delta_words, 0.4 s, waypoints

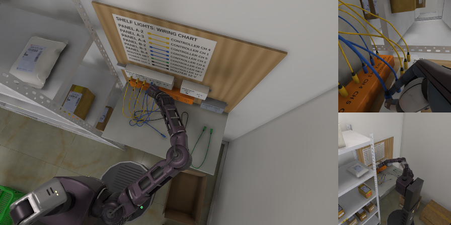R -64 908 447, 21 73 65, -95 0 31, 1, tips 11 28 104, 14 47 106, 6 37 57, -9 35 50, -18 34 46. Base. Camera 1977, 1 94 33, 100 -1 0

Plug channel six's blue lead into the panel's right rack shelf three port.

R away 1 tipaway 0 close 1t502506498i500495498m500500500r500500501l501500501 B500501500
